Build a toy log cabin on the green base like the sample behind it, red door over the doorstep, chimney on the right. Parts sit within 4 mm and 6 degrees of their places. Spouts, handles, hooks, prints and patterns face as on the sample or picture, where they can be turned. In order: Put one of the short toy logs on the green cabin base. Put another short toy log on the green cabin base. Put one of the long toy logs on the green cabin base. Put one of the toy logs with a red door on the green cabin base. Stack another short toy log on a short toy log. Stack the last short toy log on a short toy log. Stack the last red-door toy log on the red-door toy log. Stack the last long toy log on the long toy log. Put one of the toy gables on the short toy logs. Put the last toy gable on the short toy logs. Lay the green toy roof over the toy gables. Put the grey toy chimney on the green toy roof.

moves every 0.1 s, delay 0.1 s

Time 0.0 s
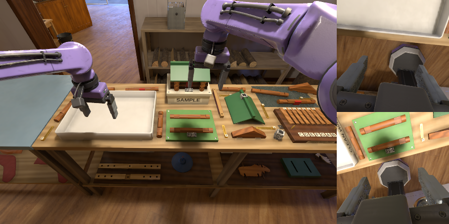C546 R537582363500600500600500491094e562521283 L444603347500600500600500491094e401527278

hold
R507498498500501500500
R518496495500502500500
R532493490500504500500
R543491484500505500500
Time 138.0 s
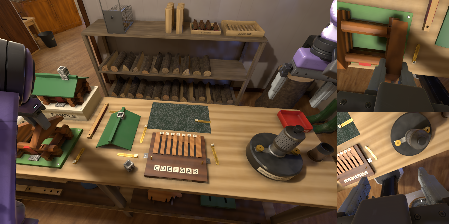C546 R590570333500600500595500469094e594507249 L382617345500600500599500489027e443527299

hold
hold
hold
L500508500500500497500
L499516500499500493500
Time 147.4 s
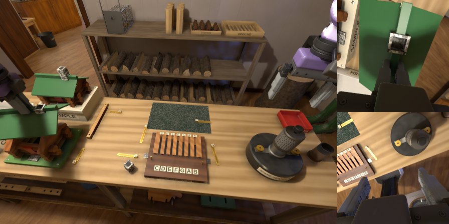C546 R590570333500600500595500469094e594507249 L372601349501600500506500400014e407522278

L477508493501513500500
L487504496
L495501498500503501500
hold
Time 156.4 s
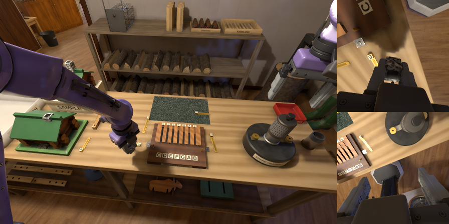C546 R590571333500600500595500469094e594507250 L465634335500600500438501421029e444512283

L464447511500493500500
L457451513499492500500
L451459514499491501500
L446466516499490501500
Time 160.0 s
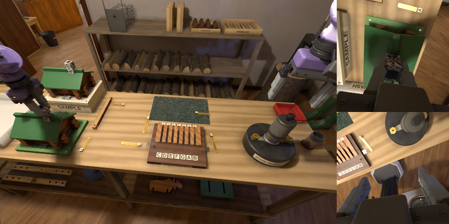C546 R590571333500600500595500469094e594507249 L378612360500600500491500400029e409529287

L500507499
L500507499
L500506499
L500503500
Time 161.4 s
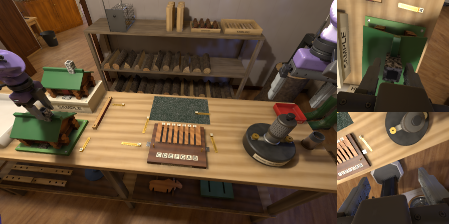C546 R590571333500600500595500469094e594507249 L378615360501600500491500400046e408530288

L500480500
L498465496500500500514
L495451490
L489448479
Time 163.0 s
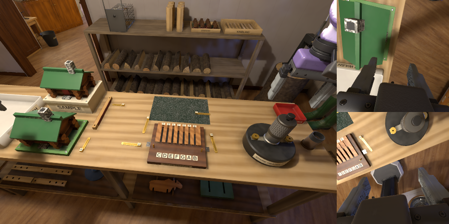C546 R590571333500600500595500469094e594507249 L364592334501600500491500400060e408515266

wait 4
L500500499
hold
hold
hold
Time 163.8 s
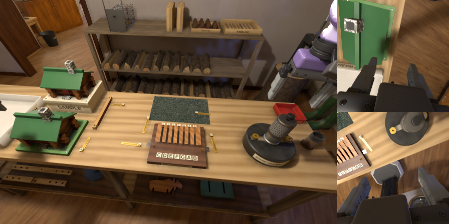C546 R590571333500600500595500469094e594507249 L364592334501600500491500400060e408515266

hold
hold
hold
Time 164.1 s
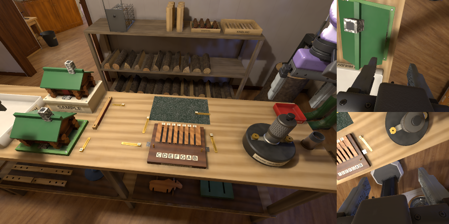C546 R590571333500600500595500469094e594507249 L364592334501600500491500400060e408515266

hold
hold
hold
hold
hold
L500500500
done
